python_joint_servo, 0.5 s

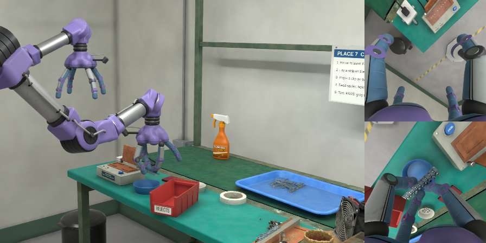R joints 35 15 69 60 -130 65, 664 -403 87, 1 0 -100, 92 -39 1, 162, tips 0 -41 178, 12 -1 179, 0 140 161, -13 -2 180. L joints 73 -22 39 54 -149 147, 737 -8 358, 0 0 -100, -39 -92 0, 195, tips 0 110 179, 110 0 179, 0 -110 179, -110 0 179. Camera -902 -1277 616, 89 42 -19, 43 -90 1
right.servo_j([0.603, 0.268, 1.201, 1.053, -2.277, 1.132])
right.gripper.move(0.162)
right.move_thumb(0.000, -0.041, 0.178)
right.move_index(0.012, -0.001, 0.179)
right.move_middle(0.000, 0.140, 0.161)
right.move_ring(-0.013, -0.002, 0.180)
left.servo_j([1.278, -0.389, 0.679, 0.946, -2.602, 2.564])
left.gripper.move(0.195)
left.move_thumb(0.000, 0.110, 0.179)
left.move_index(0.110, 0.000, 0.179)
left.move_middle(0.000, -0.110, 0.179)
left.move_ring(-0.110, 0.000, 0.179)

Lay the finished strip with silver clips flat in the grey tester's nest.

right.servo_j([0.626, 0.244, 1.210, 1.067, -2.331, 1.179])
right.gripper.move(0.146)
right.move_thumb(0.000, -0.037, 0.177)
right.move_index(0.012, -0.004, 0.179)
right.move_middle(0.000, 0.141, 0.161)
right.move_ring(-0.013, -0.004, 0.180)
